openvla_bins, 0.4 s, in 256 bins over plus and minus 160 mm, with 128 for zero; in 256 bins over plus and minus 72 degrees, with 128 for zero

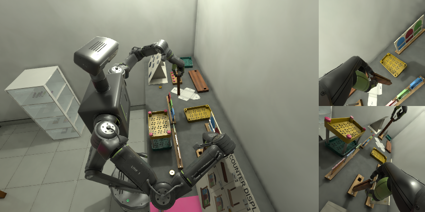R 243 215 822, 9 71 70, -9 -69 72, 19, tips 15 23 124, 15 70 125, 6 44 74, -10 40 66, -22 39 60. L 130 -209 1077, 8 72 69, -99 -1 12, 7, tips 16 -31 125, 16 -61 126, 6 -45 62, -10 -43 56, -22 -42 51. Base. Camera 925, -8 -72 -69

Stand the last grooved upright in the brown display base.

129 131 131 128 128 128 48 128 130 128 129 126 128 128 128 128 128 128 128 128 128 128 128 128 128 128 128 128 0 128 128 128 128 128 128 128 128 128 128 128 128 128 128 128 128 128 128
